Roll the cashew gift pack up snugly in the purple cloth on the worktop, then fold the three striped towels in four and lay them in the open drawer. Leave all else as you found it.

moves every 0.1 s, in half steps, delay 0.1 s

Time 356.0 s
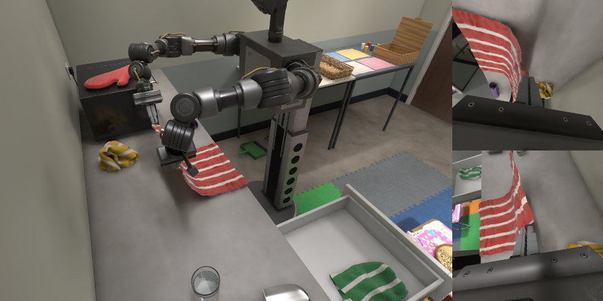C539 R432651487528575440409500458002e439603586 L462651423480587544409500458002e536581423

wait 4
R495500498500502500500 L494500496498500501500
R486502494499502503500 L486502494497498504500
R477502489498504505500 L477502489496496504500
R469504486499506507500 L469504486495496507500
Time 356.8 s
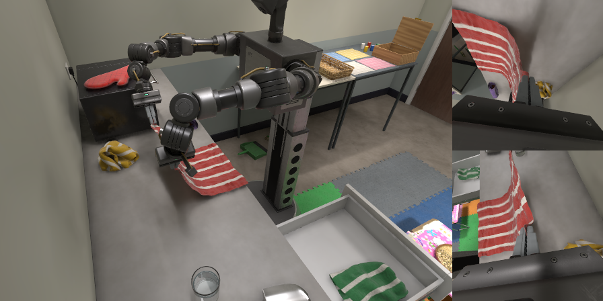C539 R430651486527575439409499459002e439603585 L460651422478588543410498457002e535581423

R463504483498508510500 L463502483493494508500
R460504482498510510500 L460504482491494509500
R471506487497508508500 L471506486493494508500
R487508495498506505500 L486508494494496505500
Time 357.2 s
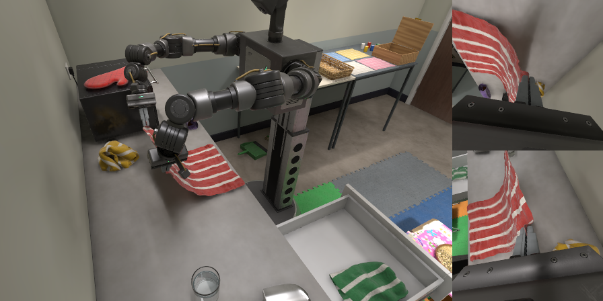C539 R423652483519575437407493464002e440603582 L453652419472588538412492454002e532583424

R509512505 L509510505
R529512513501500502500e489510528 L529512514497500499500
R541514520502498499500e487512533 L543514519499502498500e546494475
R546514522504498498500 L546514522500502496500
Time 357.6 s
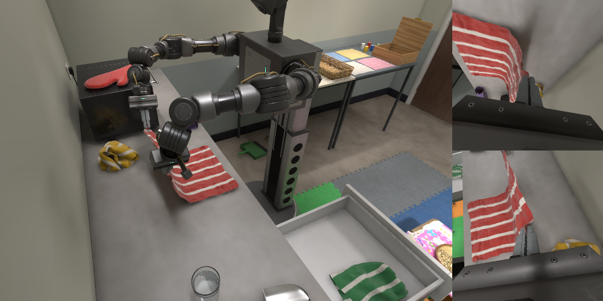C539 R425654483516575436407491465002e439605584 L454654420470589535412489453002e535584422

R546516522503498496500 L546516522500502496500
R545516523503496496500 L545516523500502496500
R545518523503496496500 L546516520500502496500
R546518522 L546518520500502496500
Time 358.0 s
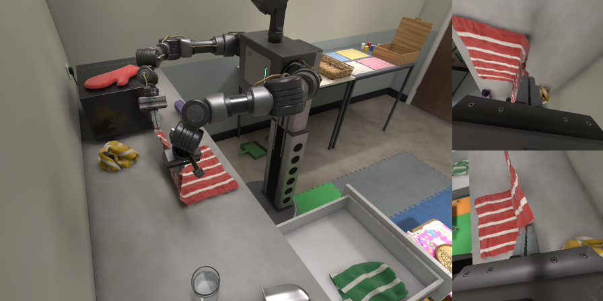C539 R435657488519576438407493463002e437608590 L464658424474590535411492454002e544584417

R545518523504498498500 L546518520
R545520523 L546520522499502498500
R543520519 L544520521
R543522519 L544522521498500496500
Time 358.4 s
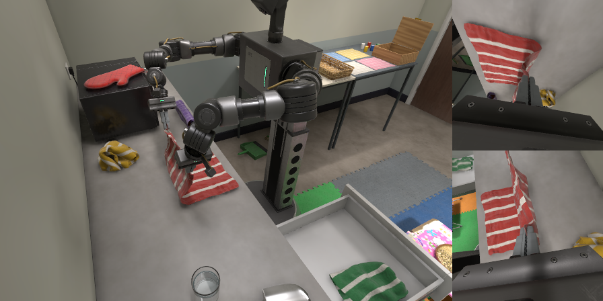C539 R444661493520577440408494462002e436612595 L473661428475590535411493455002e552585413

R543524519502500499500 L543524519
R542524522503500501500 L543524519497500499500
R542526522 L541524520e535506489
R541526520 L541526520497500499500e533506490
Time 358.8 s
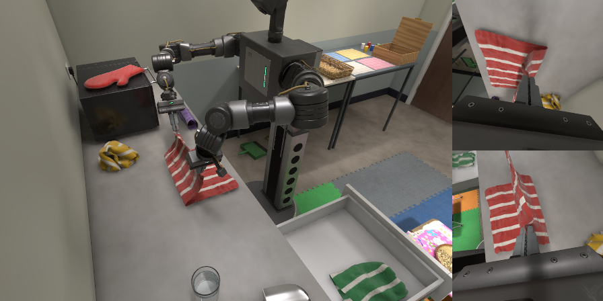C539 R452666496520578441408494462002e435617598 L482666432476591534411493455002e560588410

R537528517501500502500 L538528519497500499500
R536532518e500516509 L535532516
R535534516501502502500 L534534514496500502500
R532536515501502502500 L534534514
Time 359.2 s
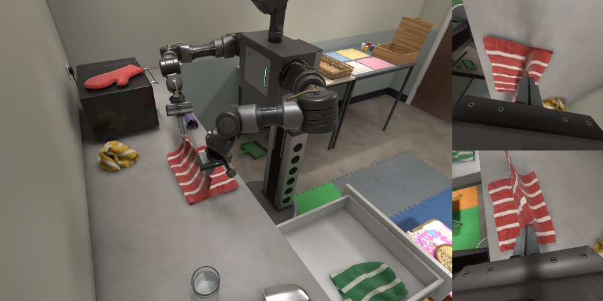C539 R460672500518579441408493462002e435621600 L489672436476592532411493455002e566590408

R529532514 L529530514496500502500
R524526513501500502500 L523524511
R518520509501502502500 L518520509497498499500
R512514505 L512514507
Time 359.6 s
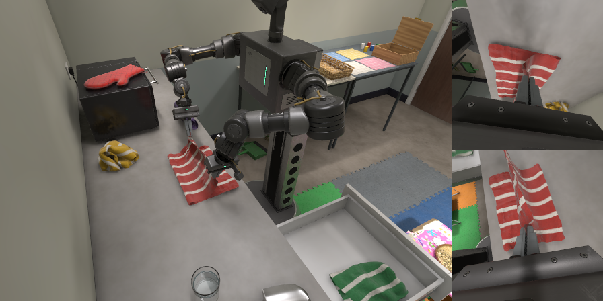C539 R465678503517579441407492463002e435625602 L495678438475592530411491455002e570594407

R508506503501500502500 L508508503498500501500
hold
hold
hold
